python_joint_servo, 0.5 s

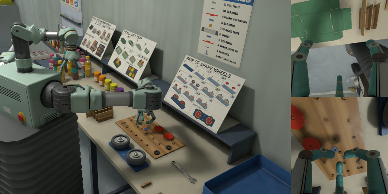R joints 88 52 -101 95 -120 92 89, 507 -319 58, -1 1 -100, -31 95 1, 26, tips 0 -21 132, 19 10 132, -18 11 132. L joints 108 40 -95 104 -113 114 -64, 479 192 250, 0 0 -100, 0 -100 0, 142, tips 0 82 147, 71 -41 147, -71 -41 147. Torso joints 410. Base. Camera -640 -1026 923, 76 46 -46, 54 -84 4
right.servo_j([1.531, 0.907, -1.768, 1.666, -2.088, 1.606, 1.545])
right.gripper.move(0.026)
right.move_thumb(0.000, -0.021, 0.132)
right.move_index(0.019, 0.010, 0.132)
right.move_middle(-0.018, 0.011, 0.132)
left.servo_j([1.877, 0.699, -1.650, 1.819, -1.976, 1.994, -1.111])
left.gripper.move(0.142)
left.move_thumb(0.000, 0.082, 0.147)
left.move_index(0.071, -0.041, 0.147)
left.move_middle(-0.071, -0.041, 0.147)
torso.move(0.410)
base.move(0.000, 0.000, 0.000)

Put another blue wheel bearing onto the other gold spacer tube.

right.servo_j([1.467, 0.862, -1.757, 1.557, -2.090, 1.543, 1.542])
right.gripper.move(0.027)
right.move_thumb(0.000, -0.020, 0.132)
right.move_index(0.019, 0.011, 0.132)
right.move_middle(-0.019, 0.011, 0.132)
left.servo_j([1.878, 0.700, -1.649, 1.820, -1.976, 1.994, -1.111])
